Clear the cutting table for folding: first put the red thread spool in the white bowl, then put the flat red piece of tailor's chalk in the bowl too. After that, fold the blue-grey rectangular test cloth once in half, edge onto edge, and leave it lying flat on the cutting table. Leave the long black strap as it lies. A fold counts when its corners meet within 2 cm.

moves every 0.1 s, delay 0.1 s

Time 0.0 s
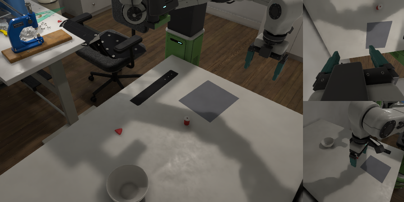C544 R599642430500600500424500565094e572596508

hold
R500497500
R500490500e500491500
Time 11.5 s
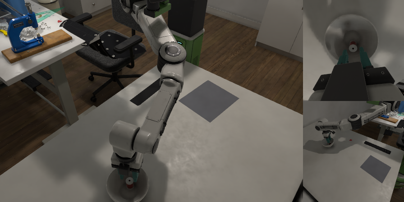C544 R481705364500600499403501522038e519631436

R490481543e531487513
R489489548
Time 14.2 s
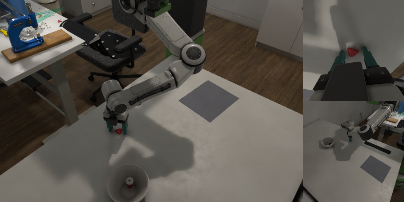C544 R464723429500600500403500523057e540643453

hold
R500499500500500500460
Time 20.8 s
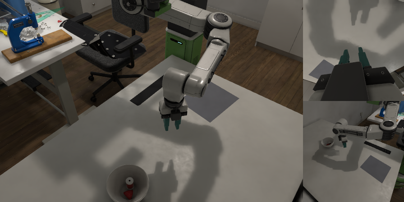C544 R522693411500600499402500480032e567623480

R532500543501490500500
R533501543500490500500
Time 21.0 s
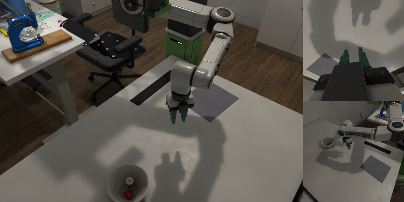C544 R529693421500600500404500473032e572622491

R533502543500490500500
R533502543501490500500e507496553
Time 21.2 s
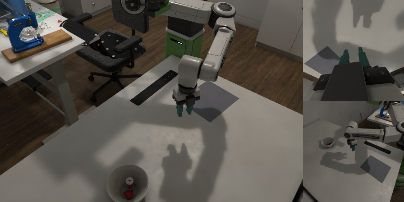C544 R536693430500600499406500466032e574622502

R532503543501490500500
R532504543501490500500
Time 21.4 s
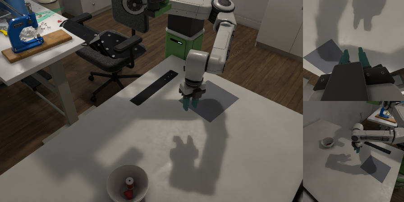C544 R543693439500600500409500459032e576622514

R532505543500490500500
R532506543500490500500e493498551
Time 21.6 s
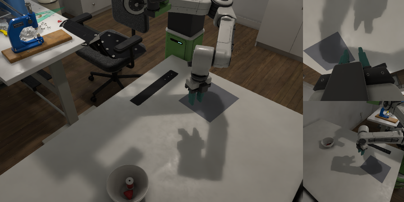C544 R552694451500600500413500450032e575622532

R532508543500490500500e490498548
R532510542501490500500e489498545
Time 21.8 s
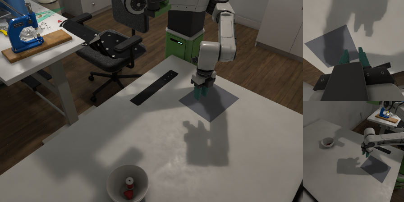C544 R557695458500600499416500446032e574622537

R531513541501490500500
R528515536500492500500
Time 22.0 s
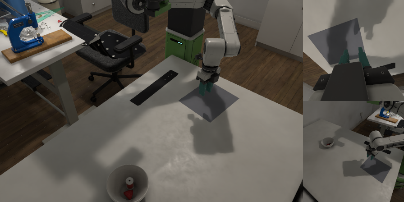C544 R564698467500600500420500439032e572621547

R522517530500494500500
R515519520e494500514
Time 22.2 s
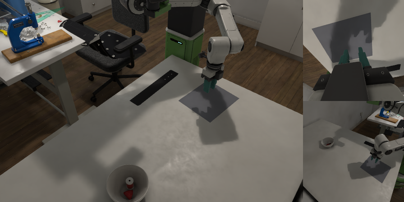C544 R570701475500600500425500434032e569622555

R508519511e500493502
R504515504e502495497
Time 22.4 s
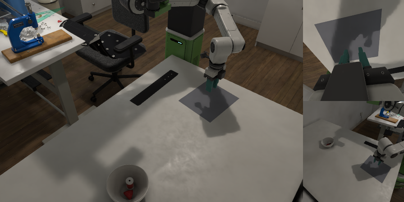C544 R574705480500600500426500432032e567623559

R501509501e501500498
R500504500
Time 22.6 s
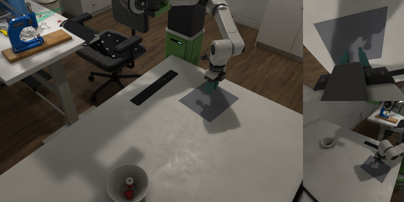C544 R575709481500600500426500432032e568622558

hold
hold
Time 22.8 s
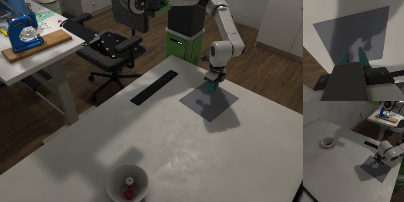C544 R575710481500600500426500432032e568622558

hold
R498507499
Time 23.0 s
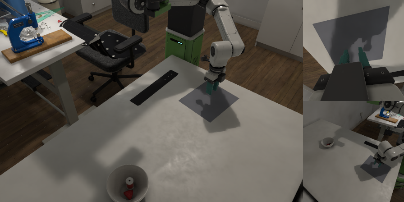C544 R575710481500600500426500432032e568622558

R496516499500499500500
R497522499
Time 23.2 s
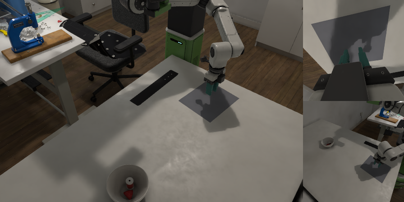C544 R574712481500600500426500432032e568623558

R499523500
R500520500
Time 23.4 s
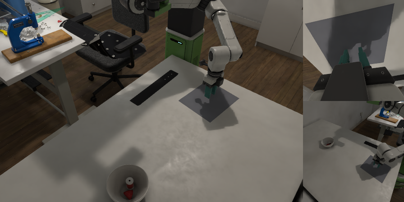C544 R574717480500600500427500432032e568626557

R500515500
R500509500
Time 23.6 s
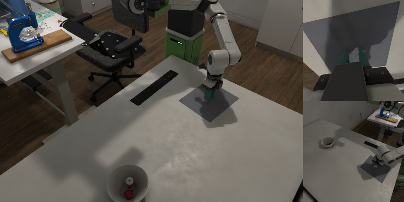C544 R573721481500600500427500432032e567629556

R500505500499500499468
R500503500
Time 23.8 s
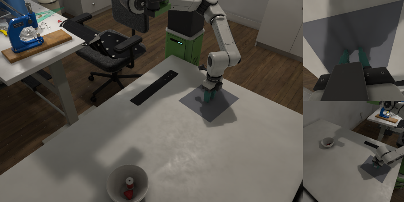C544 R574723481500600500427500432032e567631556

R500502500500500500500
hold
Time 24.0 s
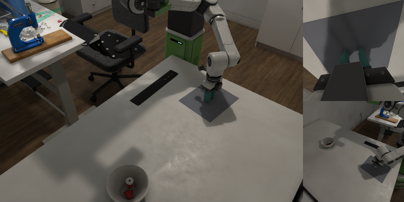C544 R574723480500600499427500432031e567631556

hold
hold
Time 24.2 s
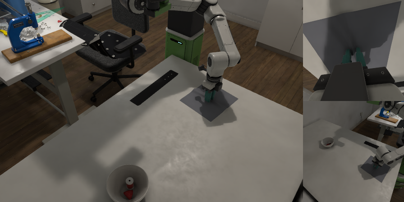C544 R574723480500600500427500432014e567631556

hold
hold
